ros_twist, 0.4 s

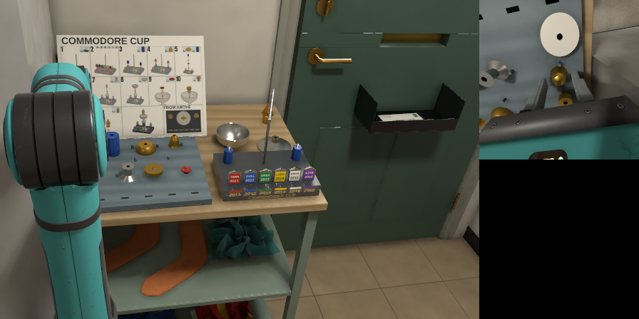R 517 157 831, 0 0 -100, -33 94 0, 45. Camera -502 -244 1590, 82 0 -57, 5 -100 8

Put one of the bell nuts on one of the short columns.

twist: {linear: {x: 0.001, y: -0.002, z: -0.010}, angular: {x: 0.00, y: 0.00, z: 0.00}}
gripper: {position: 0.045}
